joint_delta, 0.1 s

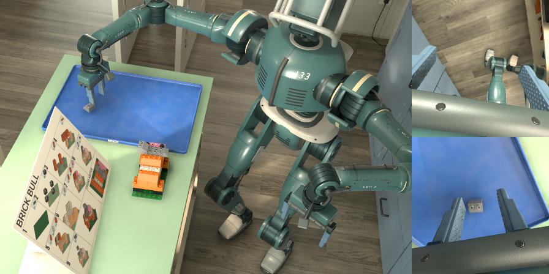R joints 82 76 -81 82 -91 92 -98, 443 -511 128, -1 3 -100, 97 23 0, 43. L joints 109 64 -98 103 100 -97 39, 441 329 220, 0 0 -100, 0 -100 0, 110. Torso joints 366. Base. Camera 1202 553 1335, -54 -41 -74, -67 74 8

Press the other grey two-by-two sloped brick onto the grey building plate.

R504509450430503455467500 B500500500
